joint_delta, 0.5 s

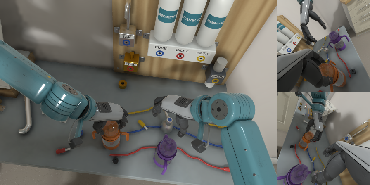R joints 63 49 -53 94 91 -71 -34, 501 -208 174, 1 0 -100, 35 94 0, 76, tips 15 1 124, 21 92 126, 4 93 126. L joints 95 14 -110 106 46 -52 73, 435 -57 115, 1 -2 -100, -77 64 -2, 42, tips 15 -16 124, 21 -73 125, 3 -73 124. Torso joints 365. Base. Camera 185 -211 731, 54 18 -82, 42 -90 8

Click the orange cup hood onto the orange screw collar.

R501500500500500499500499t500500500i500501500m500500500 L504501501502515495490504t500502500i500498500m500497500 B500500500
